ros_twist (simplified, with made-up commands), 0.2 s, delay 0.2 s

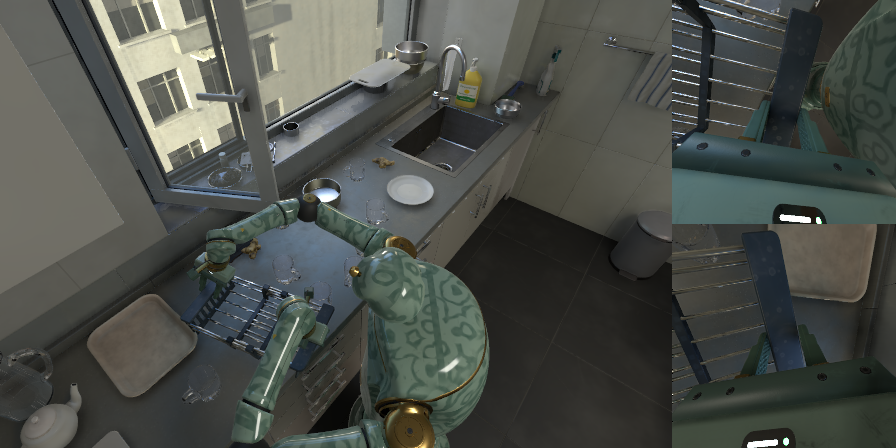R 629 -155 200, 37 16 -92, 90 -31 31, 40. L 289 -15 204, -8 -26 -96, -95 32 -1, 39. Base. Camera 156 469 1137, 8 -70 -71, -100 -8 -3

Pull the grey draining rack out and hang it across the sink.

right_twist: {linear: {x: 0.000, y: 0.000, z: 0.000}, angular: {x: 0.00, y: 0.00, z: 0.00}}
right_gripper: {position: 0.030}
left_twist: {linear: {x: 0.000, y: 0.000, z: 0.000}, angular: {x: 0.00, y: 0.00, z: 0.00}}
left_gripper: {position: 0.029}
cmd_vel: {linear: {x: -0.044, y: -0.039}, angular: {z: 0.00}}
